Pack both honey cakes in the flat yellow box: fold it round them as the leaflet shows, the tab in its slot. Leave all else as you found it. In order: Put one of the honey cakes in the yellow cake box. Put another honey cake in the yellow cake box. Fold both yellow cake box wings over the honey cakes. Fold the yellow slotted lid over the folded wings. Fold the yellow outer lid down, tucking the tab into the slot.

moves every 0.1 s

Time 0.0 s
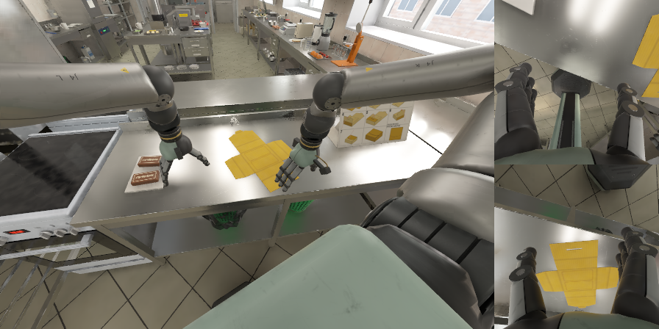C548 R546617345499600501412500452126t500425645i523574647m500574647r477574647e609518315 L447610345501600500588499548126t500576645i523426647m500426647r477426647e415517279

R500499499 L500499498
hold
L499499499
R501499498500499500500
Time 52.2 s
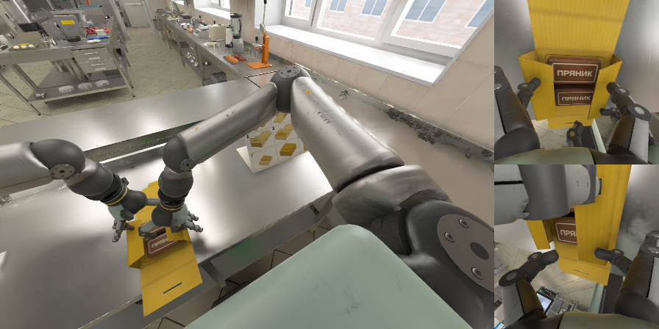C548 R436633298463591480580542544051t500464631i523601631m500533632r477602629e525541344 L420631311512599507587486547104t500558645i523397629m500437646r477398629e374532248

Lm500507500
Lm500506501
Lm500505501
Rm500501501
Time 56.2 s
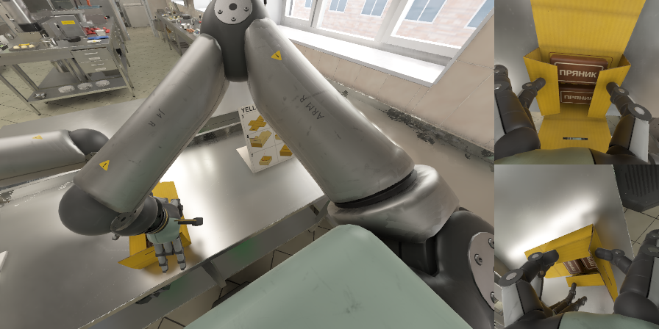C548 R449623301499596527503527404052t500464631i523601631m500534633r477602629e498514319 L420633311506599492588499547097t500557645i523401632m500443647r477399631e382531259

R495504525498520500500e501501502
R496509518500508500500m500498500
R497512512
R498513509502498500500
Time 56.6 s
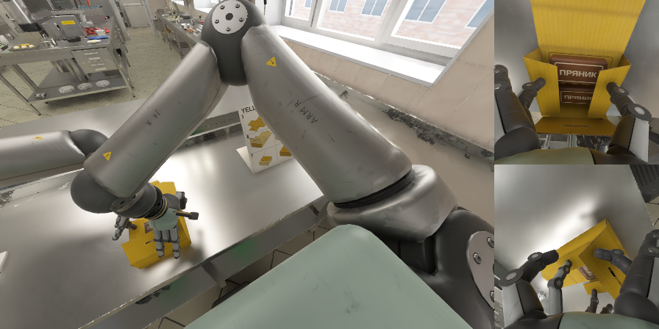C548 R446627308502597526491526404051t500464631i523601631m500533632r477602629e498515320 L420634311506600492588499547097t500557645i523401632m500443647r477399631e382531259

R499513506504495500500
R501511503505494501500e495511502
R502510501504495503500m500500501
R502509501504497504500
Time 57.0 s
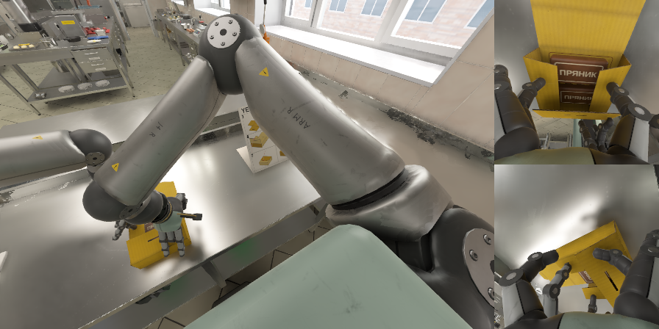C548 R446631310498595532497532405049t500464631i523601631m500531632r477602629e496519321 L420634311506599492588499547097t500558645i523401632m500443647r477399631e382531259

R501508501504498504500m500502502
R501506501504498504500
R501505501m500503502
R501505500m500503502
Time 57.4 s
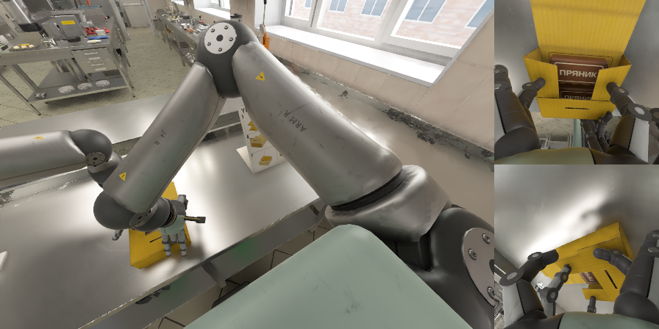C548 R446634310493593535498535407050t500464631i523601631m500531632r477602629e495520320 L420634311506599492588499547097t500557645i523401632m500443647r477399631e382531259

Rm500503501 Lt500501500i500496497r500498498
Rm500505502 L501500500m500501500
hold
Rm500506503 Lr500498498
Rm500506503 L501499500500500500500
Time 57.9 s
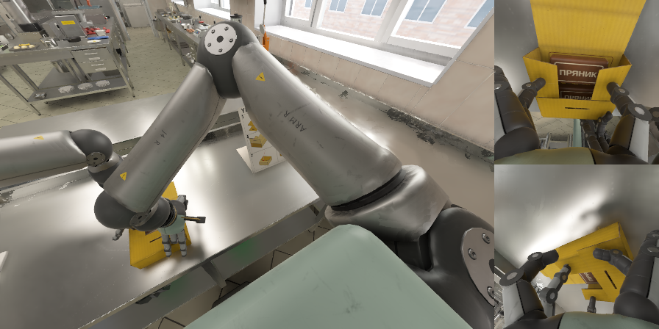C548 R446634310493593535498535406049t500464631i523601631m500531632r477602629e495521321 L420634311506599492588499547097t500558645i523397629m500443647r477399631e382532260

Rm500507503 L503496503498500503500m500501500
L505493505497501506500
Rm500508504 L507495507497501505500
R502501500m500509504 L507499507
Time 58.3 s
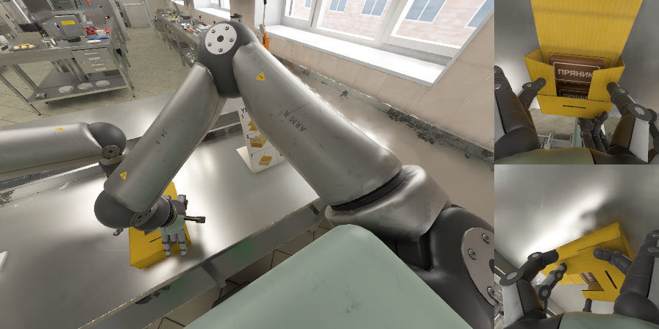C548 R445634310493593535498535406050t500464631i523601631m500532632r477602629e495521321 L422632314499599487588506547097t500558645i523397629m500444647r477399631e387530265

R501500500 L505502505500501501500
R501499499 L503503502
Rm500508503 L503503501
R501500498 L504502501
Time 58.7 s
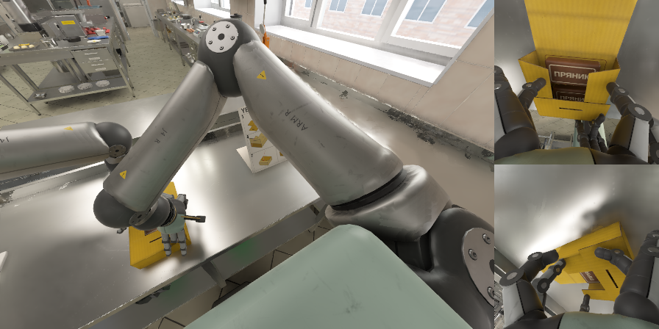C548 R446633311493593535498535406052t500464632i523601631m500534634r477602629e495520321 L423633315499599488589506546096t500557645i523397629m500444647r477399631e389530267

L505501502
Rm500507501 L506501502
Rm500506501 L506501502
R501502499 L505501501t500501500
